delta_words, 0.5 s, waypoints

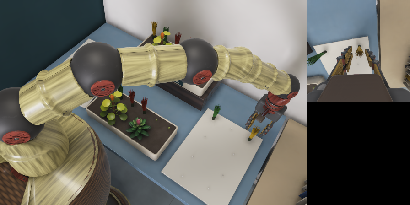R 455 949 547, 0 100 -1, 73 0 -69, 46. Base. Camera 1053, 3 82 58, 100 -3 0

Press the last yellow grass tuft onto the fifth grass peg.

R down 4 tipaway 0 close 40
